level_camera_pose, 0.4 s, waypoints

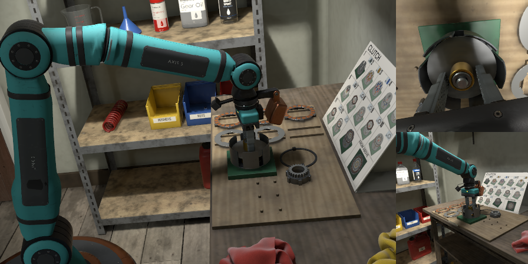R 58 703 1183, -1 100 0, -12 0 99, 42. Camera 793, -6 48 88, 99 13 0
R515676546499600500488500599042

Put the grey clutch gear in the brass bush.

R524667538500600500489500599070
